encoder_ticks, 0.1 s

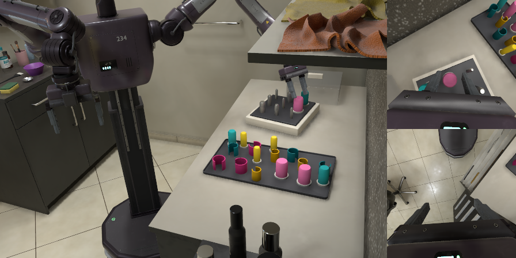R joints 136 17 -129 82 -75 45 146, 539 -133 328, 0 0 -100, 0 100 0, 110. L joints 9 127 -85 93 17 26 -67, 242 718 134, 47 11 -88, 22 -98 0, 51. Torso joints 768. Base. Camera 1476 4 780, -85 17 -49, 24 97 -9
3591,2243,584,2985,1194,2565,3711,110,2152,3489,1077,3101,2240,2342,1289,51,768,0,0,2048

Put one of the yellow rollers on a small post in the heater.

3590,2241,583,2982,1194,2566,3710,110,2133,3551,1138,3166,2202,2335,1313,38,767,0,0,2048
